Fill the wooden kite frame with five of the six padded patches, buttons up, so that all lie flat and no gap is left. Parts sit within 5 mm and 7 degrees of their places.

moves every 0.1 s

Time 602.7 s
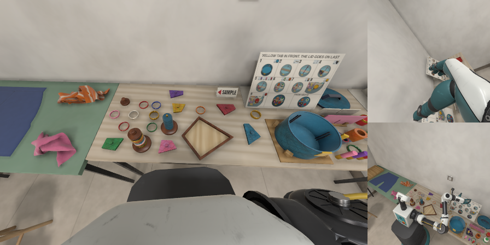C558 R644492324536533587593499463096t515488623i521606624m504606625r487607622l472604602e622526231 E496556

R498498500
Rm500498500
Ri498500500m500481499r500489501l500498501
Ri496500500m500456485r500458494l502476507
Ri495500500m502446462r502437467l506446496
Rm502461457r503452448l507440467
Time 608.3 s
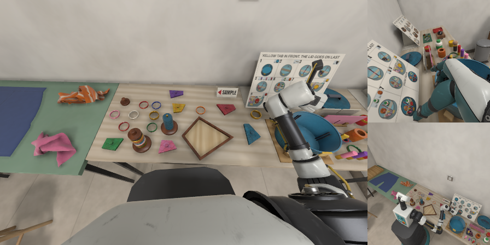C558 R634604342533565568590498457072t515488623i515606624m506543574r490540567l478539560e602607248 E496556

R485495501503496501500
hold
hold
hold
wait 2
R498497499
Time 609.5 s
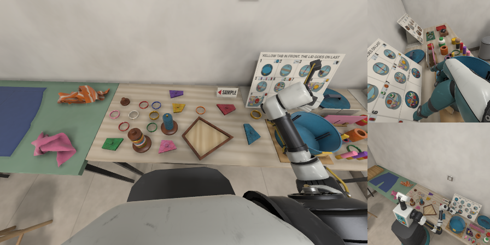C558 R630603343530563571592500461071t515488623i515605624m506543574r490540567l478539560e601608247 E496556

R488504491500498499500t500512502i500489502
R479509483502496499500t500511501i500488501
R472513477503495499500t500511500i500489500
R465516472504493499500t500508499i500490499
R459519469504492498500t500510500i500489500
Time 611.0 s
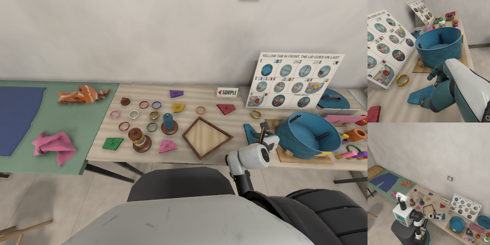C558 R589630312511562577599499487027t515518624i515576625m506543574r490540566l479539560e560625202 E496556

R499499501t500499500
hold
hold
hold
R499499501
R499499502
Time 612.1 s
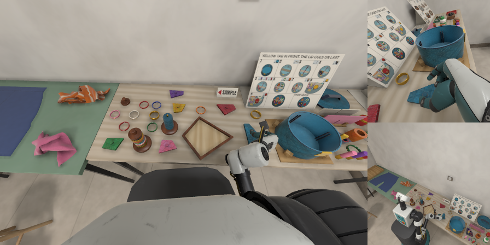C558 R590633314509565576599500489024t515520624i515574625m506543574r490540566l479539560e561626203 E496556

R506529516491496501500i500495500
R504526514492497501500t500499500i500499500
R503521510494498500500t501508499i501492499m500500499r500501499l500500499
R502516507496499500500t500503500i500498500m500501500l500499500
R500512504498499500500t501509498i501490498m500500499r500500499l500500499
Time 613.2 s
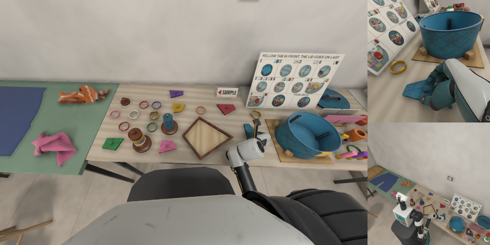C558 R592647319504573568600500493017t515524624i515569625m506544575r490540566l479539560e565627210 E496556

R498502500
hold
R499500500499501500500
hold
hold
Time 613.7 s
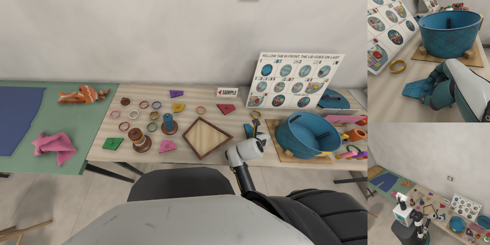C558 R592648319505573568600500492017t515524624i515569625m506544575r490540566l479539560e564627210 E496556

R500501501500500499500
R500502501
hold
R499502500500500500500t498501501
hold
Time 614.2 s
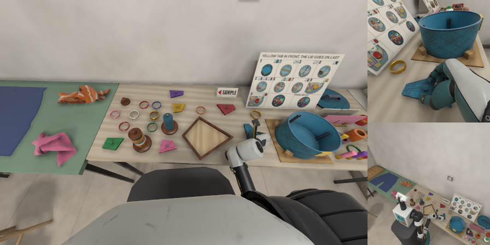C558 R592648319505573568600500493017t516524625i515569625m506544575r490540566l479539560e564627210 E496556

hold
Ri499501500
Rt498507499i499496500
R500501502i500496500
R500500501i500495500
Rt499504500i500495500
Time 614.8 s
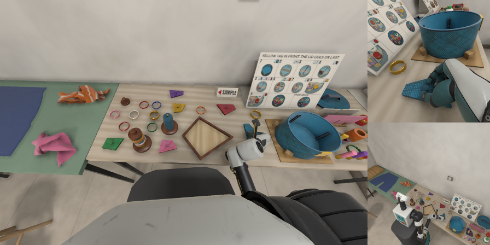C558 R592648319505573568600500493009t516531624i515566626m506543575r490540566l479539560e565627210 E496556

Rt499504500i500495500
Rt499504500i500494500
Rt499500500i500494500
Ri501494500
Rt499504499i500496499m500500499r500500499l500500499
Rt499506498m500500497r500500498l500500498
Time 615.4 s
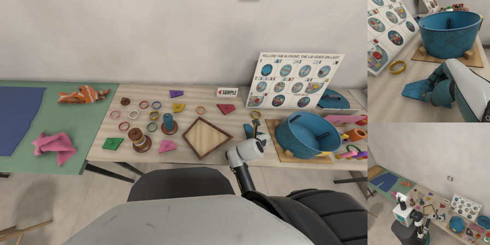C558 R592648319505573568600500493005t516531625i516560626m506543574r490540566l479539560e564627210 E496556

Ri500497498r500500497l500500497
R499499501m500500497r500500497
R499494501t500504499l500501498
R499486501500499500500
R496476500500495500500
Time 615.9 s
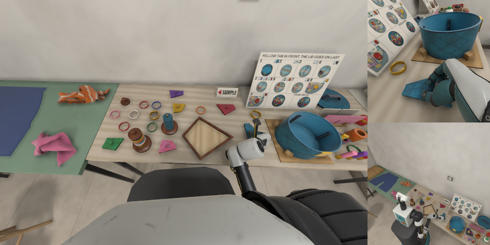C558 R592646319505573568600500493004t516533624i516560625m506544571r490540563l478540556e565627210 E496556

R494471499500490500500
R490474498501485500500m500500498r499501499
R487480498503482500500
R483486499504481501500
R480489500504480501500
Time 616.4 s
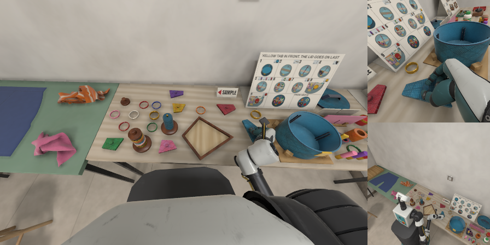C558 R587635319487571569598500518004t516533624i516560625m506544569r490541562l478540556e580618203 E496556

R477492500504481501500
R475494501504481502500
R472496502505481502500
R470497502505480502500
R467497503504480503500
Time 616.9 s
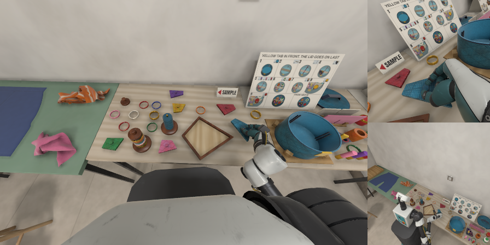C558 R573632319462565566587500550004t516533624i516560625m506544569r490541562l478540556e590608198 E496556

R465498504503480503500
R462499505502480502500
R461500505501480501500
R459499506501480500500
R458499506500480500500
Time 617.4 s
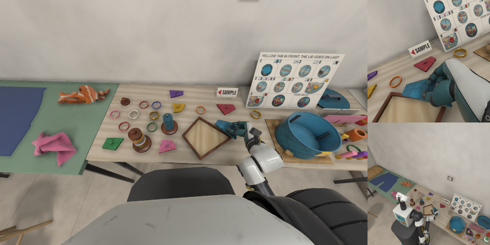C558 R555632320440561551565500576004t516533624i516560625m506544569r490541562l478540556e579616198 E496556

R458499506500480500500
R458499506500480500500
R459499505500480500500
R461498504499479500500
R465498503499479500500
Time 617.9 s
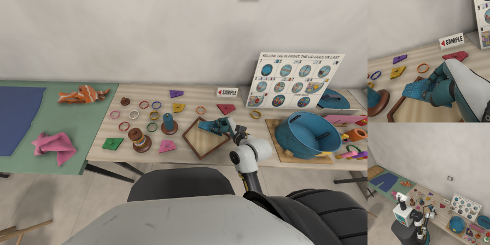C558 R534632322426561528536500593004t516533624i516560625m506544569r490541562l478540556e565626208 E496556

R468499502500479500500
R473499500500480500500
R478499498500479500500
R486499495499479500500
R494500493499479500500
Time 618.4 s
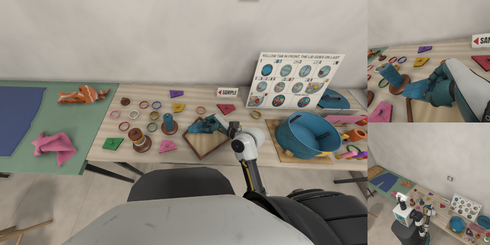C558 R522632320421561501501500600004t516533624i516560625m506544569r490541562l478540556e569628219 E496556

R504500490500479500500
R512499487500480500500
R520499484500481499500
R524498482500481498500
R522498481502483494500
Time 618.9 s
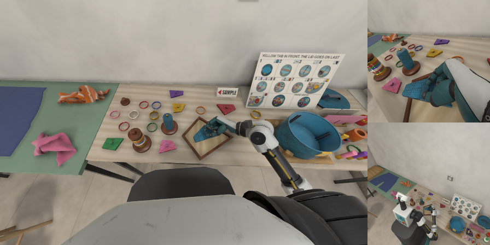C558 R529632312426562474467500594004t516533624i516560625m506544569r490541562l478540556e601609226 E496556

R516499481504485491500
R504508483504488491500
R494519487504490492500
R491522493
R494519497
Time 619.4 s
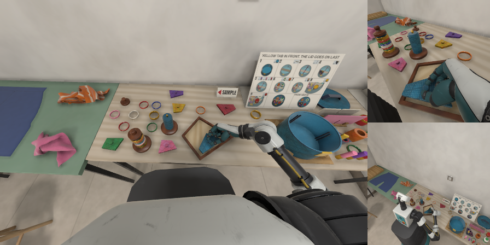C558 R532638304441573466450500586004t516533624i516560625m506544569r490541562l478540556e603608225 E496556

R498512499500499499500
R500505500
hold
hold
hold
R497499501499501500500
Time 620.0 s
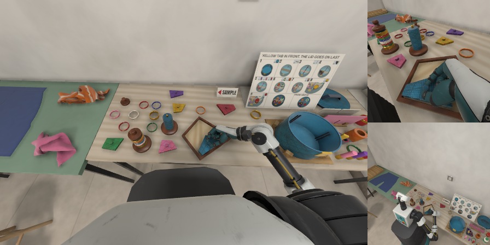C558 R532642304441573465449500586004t516533624i516560625m506544569r490541562l478540556e599611224 E496556

R496500502499502500500
hold
R497501501499501500500
R498502501
R498504501
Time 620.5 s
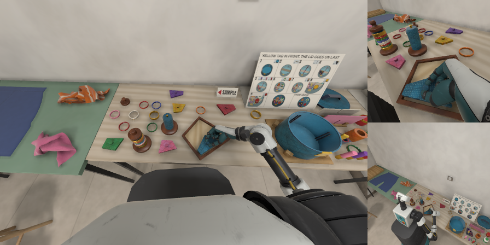C558 R531642304440572465451501587004t516533624i516560625m506544569r490541562l478540556e596613224 E496556

R499505500
R499505500
R499505500
R499505500
hold
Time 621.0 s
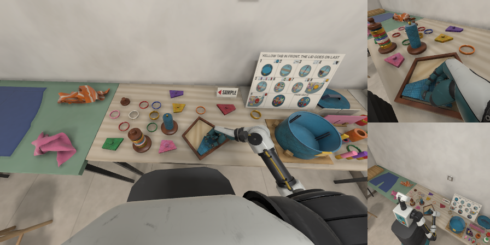C558 R531645304440572465451501587004t516533624i516560625m506544569r490541562l478540556e594615223 E496556

hold
hold
Rt501503499i500497499
Rt500501500i500499500
Rt500499500i500501500
Rt500497500i500503500
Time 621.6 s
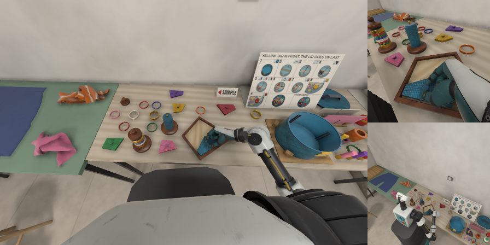C558 R531646304440572465451501587005t516532624i515561626m506544569r490541562l478540556e594615223 E496556

Rt500495500i500505500
Rt500493500i500508500m500500502r500500502l500500501
Ri499506500r500499503l500500502
Rm500500502
Rm500500502r500500502
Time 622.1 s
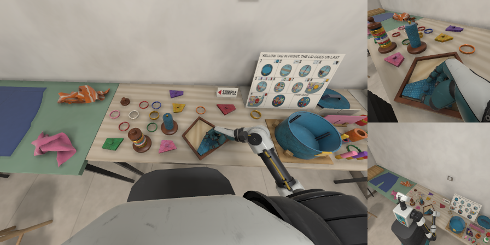C558 R531646304440572465451501587017t515524624i515569625m506544572r490541565l478540558e594615223 E496556

Ri500501500m500500502l501500501
Rm500500502r500500501
Rm500500502l501499501
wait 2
R498499499t500505500i500495500
hold
R499499498t500505500i500495500
R499499498t499504500i500495500
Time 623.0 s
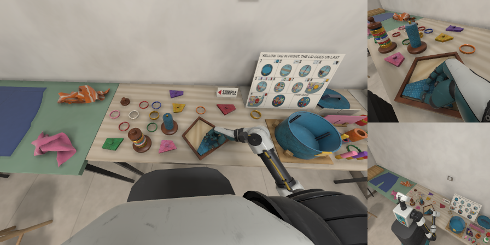C558 R531646304440572465451501587010t516529624i515565626m506544574r490540566l479539559e594615223 E496556

Rt499504500i500495500
Rt500504500i501494500
Rt500504500i500499500
Rt500501500i500498500
Rt500503499i500495498m500500499r500500499l500500499
R499499500i501494498m500500497r500500498l500500498
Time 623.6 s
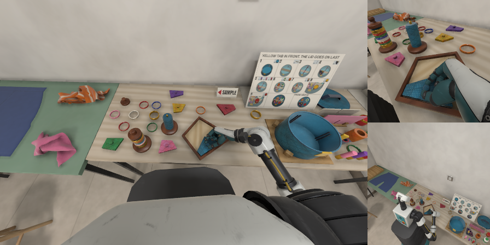C558 R531646304440572465451501587005t515533625i515561626m506544574r490540566l479539559e594615223 E496556

Rt500504499i501494499r500500497l500500498
Rm500500497l500500498
Rr500501498
Rt500502499i500498499m500500499r500500499
Rt500501500i500500499m500500501r500500501l500500501
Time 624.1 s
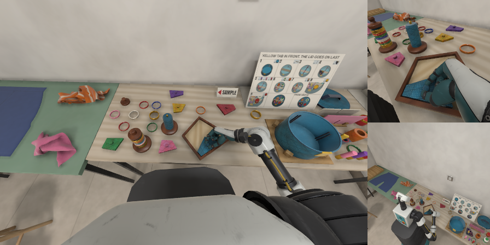C558 R531646304440572465451501587005t515532624i516560626m507544570r490540562l478539556e594615223 E496556

Rt500498500i500503500
Rt500496500i500504500m500500501
Rt500491500i499510500m500500501r500500501
Ri499508500m500500502r500500502l501500501
hold
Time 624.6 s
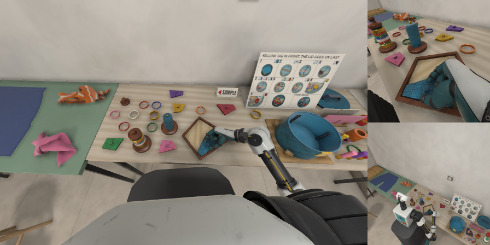C558 R531646304440572465451501587018t515524625i515569626m507544573r490540565l479539558e594615223 E496556

Rt500500499i500501500m500500502l501500501
Rt500501500r500500501l500500501
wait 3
R499492500t500495500i500505500
R499484501500501500500t500493500i500507500
R502475508500504501500
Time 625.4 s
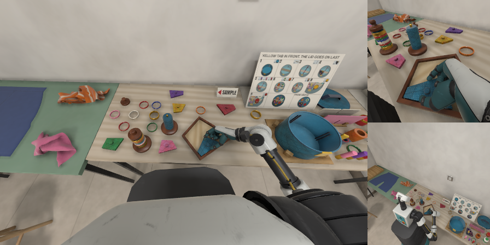C558 R531642304440572466452501588026t515519625i515575626m507544574r490540566l478539559e597613223 E496556

R505469516499508503500
R508468524498512507500
R509470529496514510500t500499500
R510474533497516510500
R510475535498518508500
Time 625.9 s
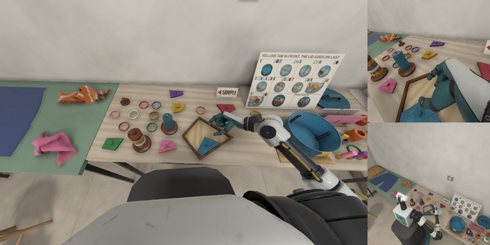C558 R535627318425562479473500596028t515517625i515577626m507544574r490540566l478539559e610599230 E496556

R511476537499519505500
R510476537500519502500
R510476538500520500500
R510476538500520500500
R509476538500520498500
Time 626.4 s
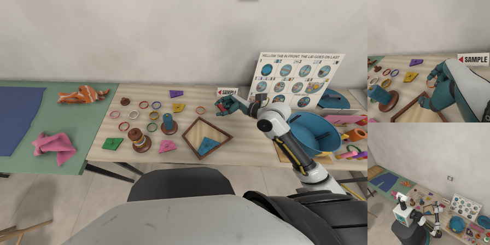C558 R541616336420560502503500600028t515517625i515577626m507544574r490540566l478539559e606605235 E496556

R508476537500519496500
R508477536500519496500
R507479533499517496500
R505484526499514497500
R503487519500510498500
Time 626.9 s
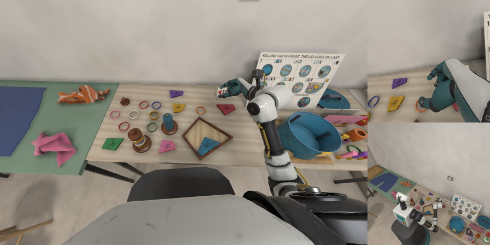C558 R546605354428564526534500594028t515517625i515577626m507544574r490540566l478539559e586619251 E496556

R502493510
R500496503500502500500
hold
hold
hold
hold
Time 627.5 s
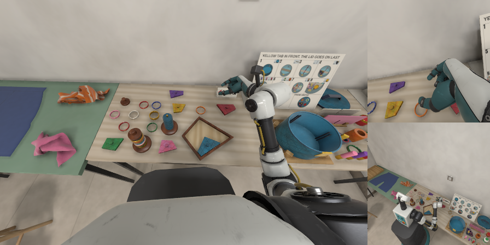C558 R547604356428564528537500593028t515517625i515577626m507544574r490540566l478539559e582621254 E496556

R499499499
R499499498
hold
hold
hold
hold
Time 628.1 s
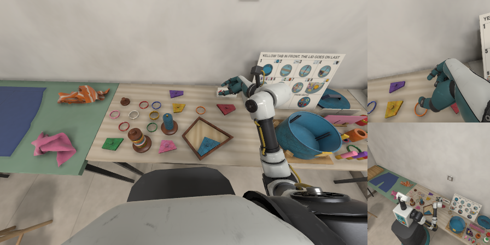C558 R547605356428564528537500593028t515517625i515577626m507544574r490540566l478539559e582621253 E496556

B499503502
B498509505
B497517508
B495523511
B493529514
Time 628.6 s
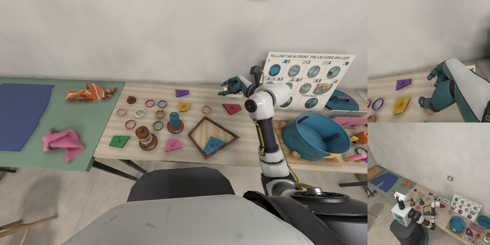C558 R546605356428564528536501593028t515517625i515577626m507544574r490540566l478539559e582621253 E496556

B492535517
B491541519
B490546522
B488550525
B487553526
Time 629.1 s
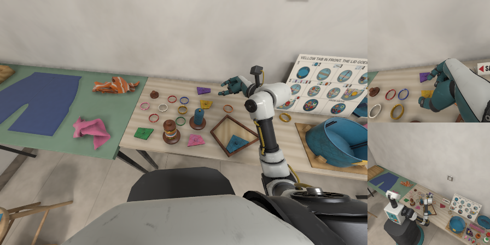C558 R546605356428564528537500593028t515517625i515577626m507544574r490540566l478539559e585621253 E496556

B486557528
B486560529
B486561530
B485563530
B485563531
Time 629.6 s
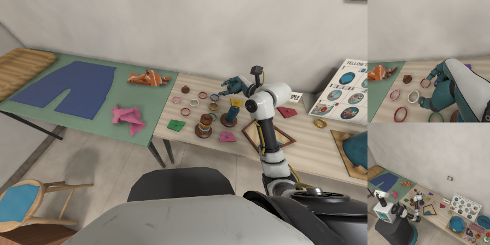C558 R547605356428564528537501593028t515517625i515577626m507544574r490540566l478539559e586621253 E496556

B485562531
B486561530
B486560529
B486557527
B487553526
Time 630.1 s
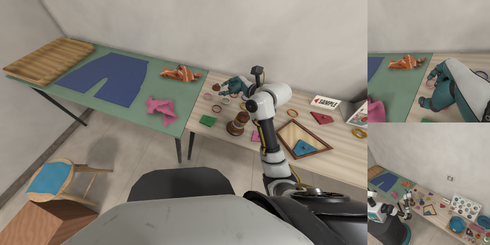C558 R547605356429564528537500593028t515517625i515577626m507544574r490540566l478539559e583621253 E496556

B489549524
B490545522
B491540519
B492534517
B493528514
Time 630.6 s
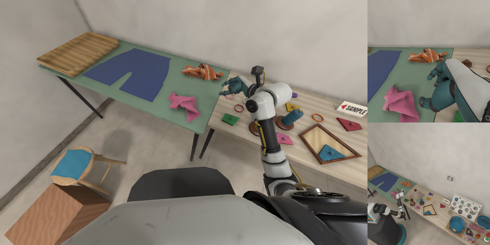C558 R547605356429564528537500593028t515517625i515577626m507544574r490540566l478539559e586621253 E496556

B495522511
B497516508
B498509504
hold
hold
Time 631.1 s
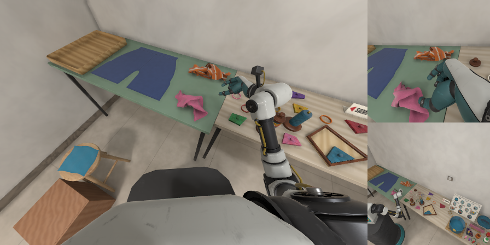C558 R547605356429564528537500593028t515517625i515577626m507544574r490540566l478539559e584621253 E496556

hold
hold
hold
E495498
E477491
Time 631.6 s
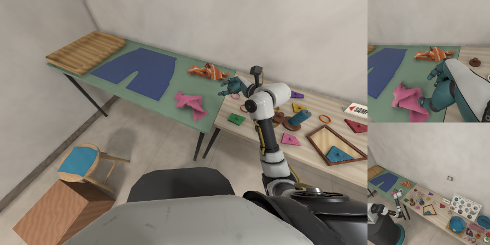C558 R545605356428564527535500594028t515517625i515577626m507544574r490540566l478539559e582621254 E496555

E448480
E415468
E385457
R499499499 E366449
E357446
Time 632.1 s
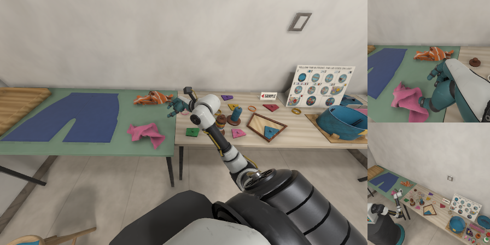C546 R474609360424564487483500599028t515517625i515577626m507544574r490540566l478539559e558625291 E465544

E361448
E378454
E406464
E441478
hold
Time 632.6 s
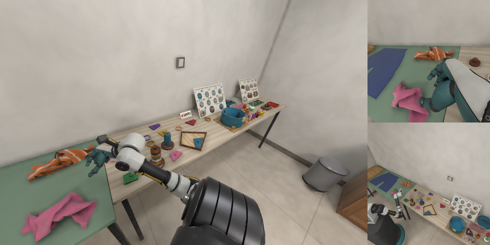C533 R408615325443564449433500574028t515517625i515577626m507544574r490540566l478539559e516631311 E433532

hold
hold
hold
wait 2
R504501501500502500500
R508504503500505500500
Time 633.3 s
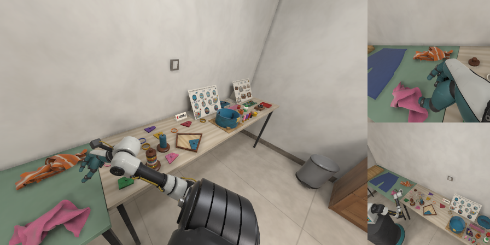C532 R406616324443564448433501574028t515517625i515577626m507544574r490540566l478539559e515631312 E432531

R514509506499510502500
R519512508498513503500
R524516510498516504500
R527518511498518504500
R529520511499519503500
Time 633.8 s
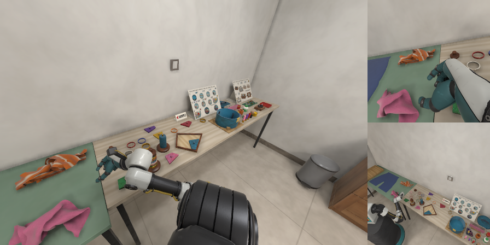C532 R417623330428559463454500589028t515517625i515577626m507544574r490540566l478539559e532631308 E432531

R529521512499519501500
R528521512500520500500
R528521512500520500500
R528521512500520500500
R527521513500520499500
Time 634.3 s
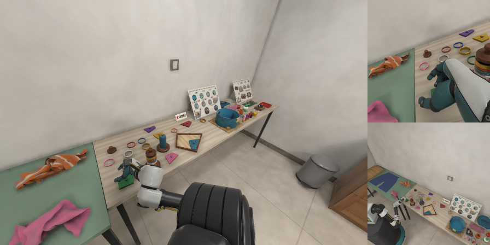C532 R431634337420559489487500599028t515517625i515577626m507544574r490540566l478539559e546631297 E432531

R526521513500520498500
R526520512500520497500
R524519511500518497500
R520517510500516497500
R513516507500511498500
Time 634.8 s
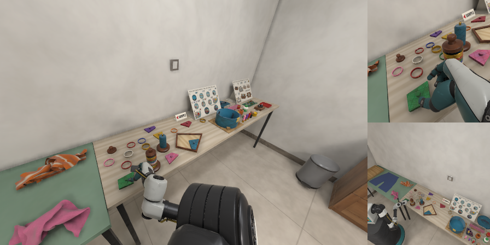C532 R444644344423562513517500598028t515517625i515577626m507544574r490540566l478539559e549633287 E432531

R507513503500506499500
R502508501
R500503500500501500500
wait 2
R499498499
hold
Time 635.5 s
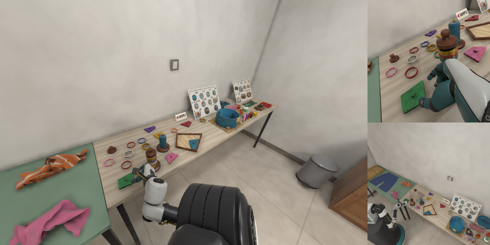C532 R445647345423562516521501598028t515517625i515577626m507544574r490540566l478539559e549634284 E432531

hold
R498498500
hold
hold
hold
R486507500500499496500t500506500i500494500
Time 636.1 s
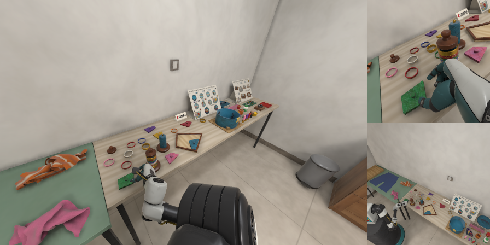C532 R445647345423562516521501598028t515517625i515577626m507544574r490540566l478539559e549634284 E432531

R473515501500497493500
R468518500499497492500t500505500i500494500
R474517500499497493500t500505500i500494500
R481514500499498495500t500505500i500494500
R487510500499499496500t500505500i500493500
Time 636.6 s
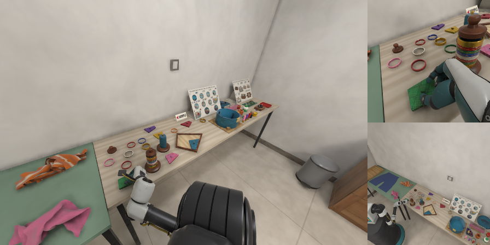C532 R434655346430570512517499599017t515524625i515568626m507544574r490540566l478539559e532641278 E432531

R492506500t500505500i500493500
R495504500500499499500t500505500i501493500
Rt500505500i501493500
R499501499500500499500t499506499i500498499
Rt499506500
